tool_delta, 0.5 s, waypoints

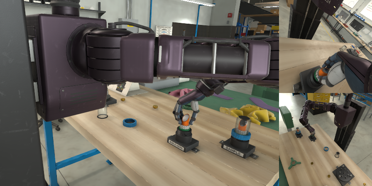R 171 288 637, 0 100 -9, -96 2 26, 24, tips 13 21 105, 18 57 106, 3 57 105, -10 52 102, -23 53 92. Base. Camera 380, 1 29 96, 100 -4 0

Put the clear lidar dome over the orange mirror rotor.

R500500489500500500530t500483500i500518500m500518500r500523500l500523500 B500500500
